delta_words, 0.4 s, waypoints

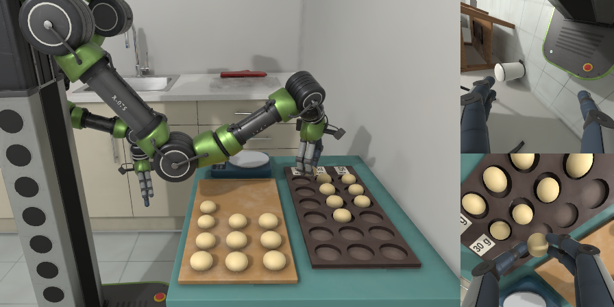R 210 419 920, -1 100 0, -56 0 -83, 27, tips 0 -23 145, 12 21 146, -12 21 147. L -308 638 1163, 20 76 -62, -24 65 72, 126, tips 0 75 145, 12 -74 147, -12 -74 147. Base. Camera 1351, -1 38 93, 100 2 0

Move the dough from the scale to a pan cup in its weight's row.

R right 97 down 4 near 110 cw 2 close 15t500507498i500495499m500493498 L right 0 B500500500
